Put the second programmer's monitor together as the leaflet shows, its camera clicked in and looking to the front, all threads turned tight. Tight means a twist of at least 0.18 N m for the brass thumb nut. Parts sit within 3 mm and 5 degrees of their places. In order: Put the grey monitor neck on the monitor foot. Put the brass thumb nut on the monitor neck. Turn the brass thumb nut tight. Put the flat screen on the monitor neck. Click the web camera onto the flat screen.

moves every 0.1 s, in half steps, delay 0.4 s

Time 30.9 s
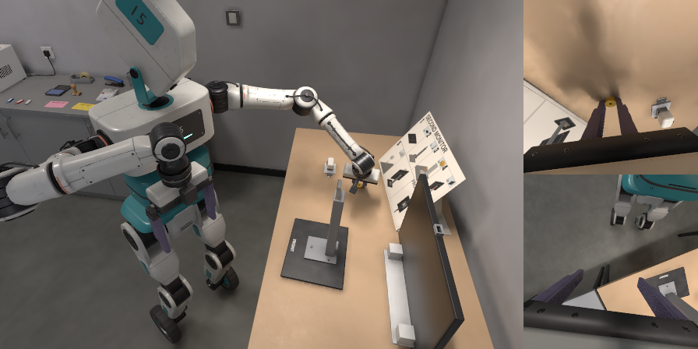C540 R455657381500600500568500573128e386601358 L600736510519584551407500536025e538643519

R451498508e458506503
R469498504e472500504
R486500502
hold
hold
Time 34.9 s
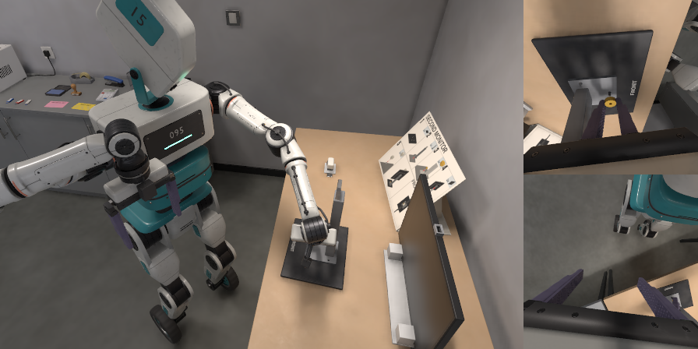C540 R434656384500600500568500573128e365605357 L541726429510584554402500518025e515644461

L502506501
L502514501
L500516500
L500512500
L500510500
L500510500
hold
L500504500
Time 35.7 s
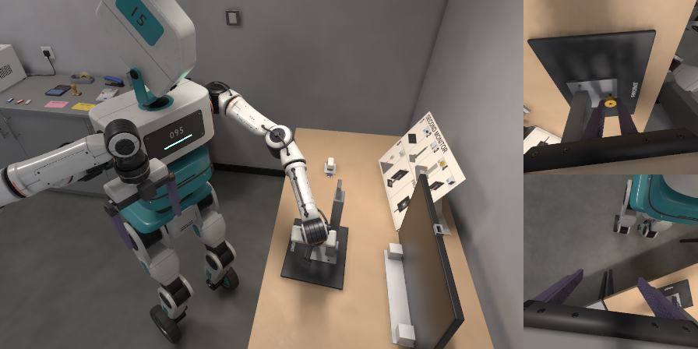C540 R434656384500600500568500573128e365605357 L541728430510584554402500518025e514646461

hold
R500500500
hold
hold
L502504501500516500500
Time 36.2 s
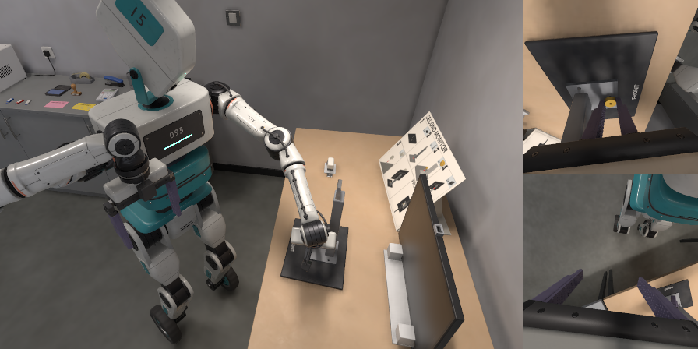C540 R434656384500600500568500573128e365605357 L541730429510584554402500518025e514647460

L503504500500534500500
L504504501500560500500e531458526
L506504499500580500500
L507504498500592500500
L505504496500594503500
L505504496500596503500e542474560
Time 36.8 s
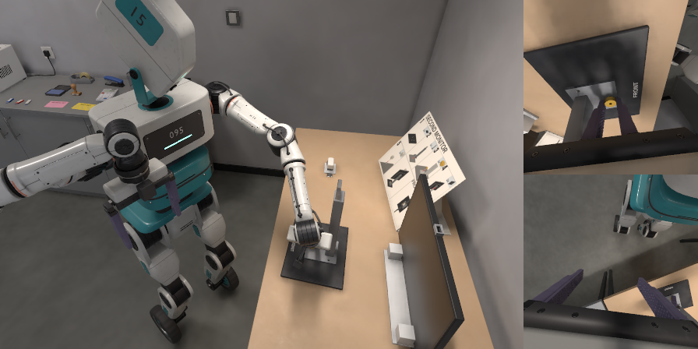C540 R433656384500600500568500573128e365605357 L542730429519584551407500536025e516645462

L505504496502598501500
L504504495502598501500e544492584
L502504497502598501500e545504602
L501504496503598502500e539510613
L500506497503598502500e531518624
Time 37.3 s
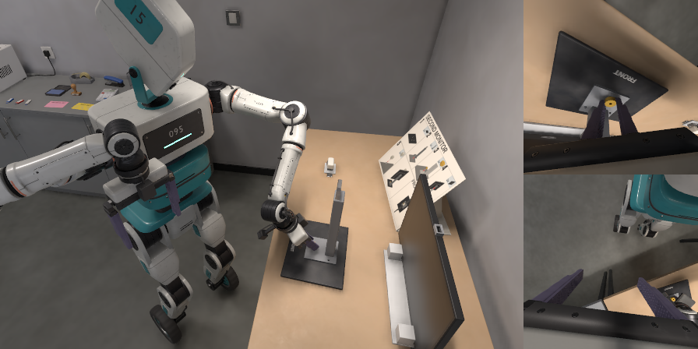C540 R433656384500600500568500573128e365605357 L542730428552584516469501595025e527633475

L500504497503598500500e520516626
L500504497503598500500
L497506498503594500500
L496508499503588500500e496448522
L494506501501572498500e494434485
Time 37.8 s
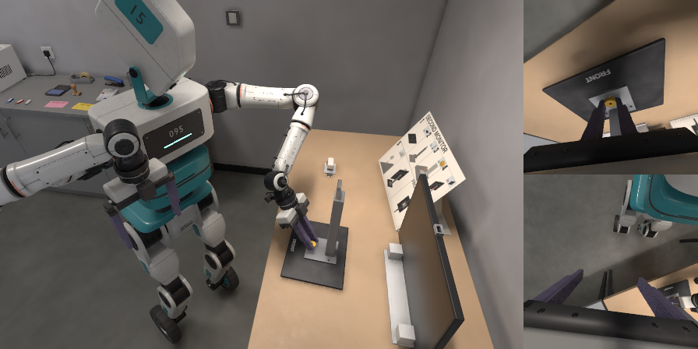C540 R433656384500600500568500573128e365605357 L542730427544584468558501581025e537633504

L499506502501548498500e493450472
L499506502501530498500e497480485
L500506503501524498500e501506498
L502506501501524498500
L500506500501526498500
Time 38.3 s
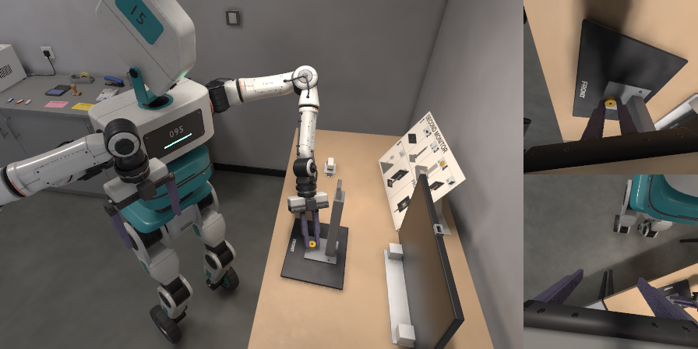C540 R434656384500600500568500573128e365605357 L541730426508584446599501516025e537623519

L500506500501526498500
L500506500501526498500e502548527
L499506502501528498500
L499504502500534500500
L499504502500528500500
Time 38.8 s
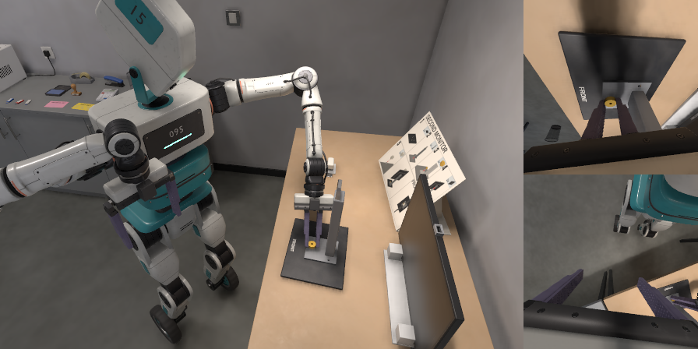C540 R434656384500600500568500573128e365605357 L541730426495584446600500492025e537625520

hold
hold
L502504501500500500512
hold
hold
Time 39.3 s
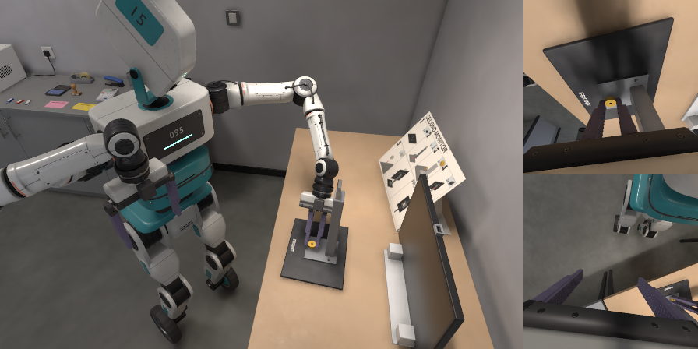C540 R434656384500600500568500573128e365605357 L541730426482584449594500467025e538636525

hold
hold
hold
hold
L500500500500490500500
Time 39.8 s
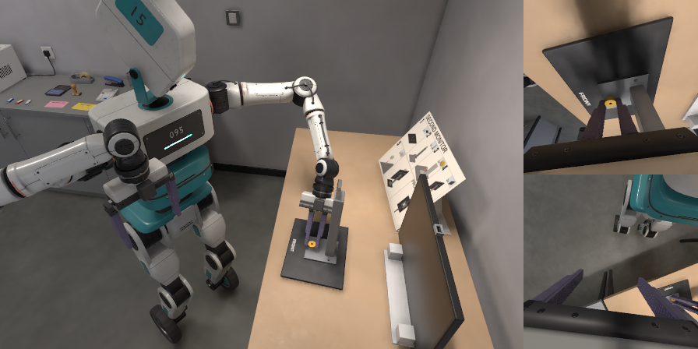C540 R433656384500600500568500573128e365605357 L541730427482584448594500467033e538636525

L501500498500474500500e500486507
L503500500501464498500e500484507
L503500500501460498500
L502502501500460500500e500478497
L501500498500460500500
L502500501500458500500
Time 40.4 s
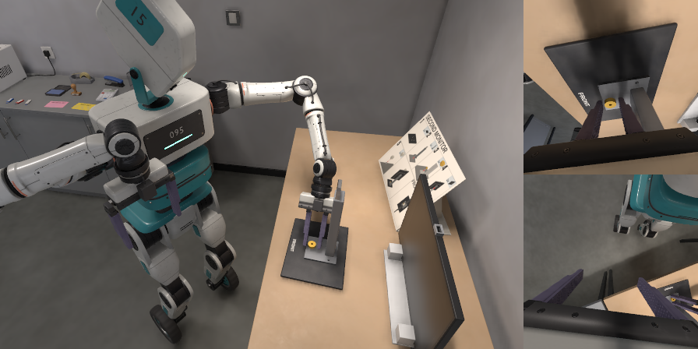C540 R434656384500600500568500573128e365605357 L541731427486584447597500476037e538635525

L503500500500452500500
L504502501500442500500
L506500499500436500500
L506498499498426499500
L506498502498412499500e501534430
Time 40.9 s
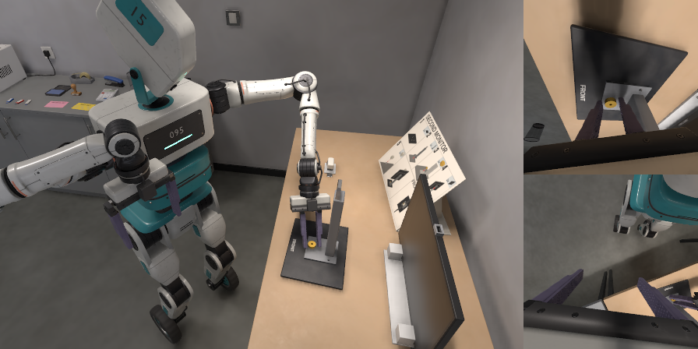C540 R434656384500600500568500573128e365605357 L541730427507584446599499513037e538632525

L505500504500402500500
L505500504500400500500e489530393
L502500507500400500500
L502500507500400500500
L500502507501400498500e464530402
